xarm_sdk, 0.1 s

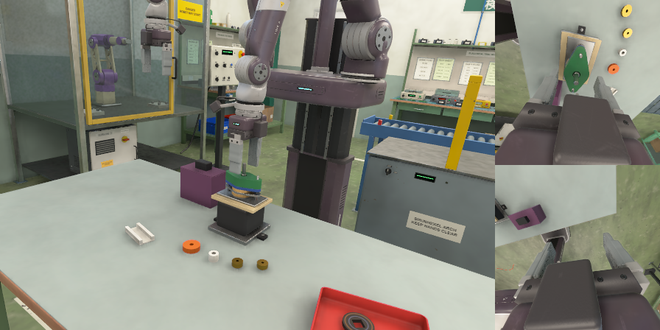R 325 -384 369, 0 -1 -100, 0 -100 1, 94. L 395 63 181, 1 -1 -100, 99 10 1, 70. Base. Camera 1006 547 438, -75 -58 -31, -63 77 7
right.set_servo_cartesian([325.0, -384.1, 368.9, 179.6, 0.1, 0.0])
right.set_gripper_position(850)
left.set_servo_cartesian([395.1, 63.2, 180.8, 179.7, 0.4, 95.9])
left.set_gripper_position(633)
base.move(0.0, 0.0, 0.0)

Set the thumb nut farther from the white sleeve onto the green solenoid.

right.set_servo_cartesian([324.2, -384.4, 369.2, 179.5, 0.1, 0.0])
left.set_servo_cartesian([409.8, 88.6, 205.6, 179.7, 0.4, 98.5])
base.move(-0.1, -0.1, 0.0)
